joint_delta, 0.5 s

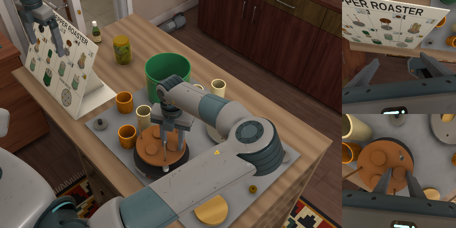R joints 119 37 -118 117 -74 72 57, 531 -181 111, 0 -1 -100, 25 -97 1, 45. L joints -28 136 37 101 128 -83 34, 543 359 298, 0 0 -100, 0 -100 0, 128. Torso joints 653. Base. Camera -57 -558 1056, 56 36 -75, 54 -84 -1

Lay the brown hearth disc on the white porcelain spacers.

R481499484506476474508488 L500499499502499501501500 T501 B500500500
